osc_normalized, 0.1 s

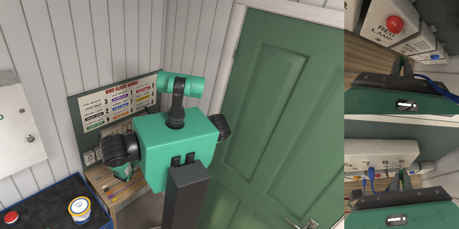R 692 -94 266, 68 2 -73, 32 -90 28, 12. L 689 -82 112, 78 -18 -59, 27 -76 59, 12. Base. Camera -586 339 1342, 72 -36 -59, -39 -92 9

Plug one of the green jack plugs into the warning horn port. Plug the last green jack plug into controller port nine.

[0.012, 0.004, 0.002, 0.000, 0.000, 0.000, 1.00, 0.013, 0.004, 0.000, 0.000, 0.000, 0.000, 1.00, 0.000, 0.000, 0.000]
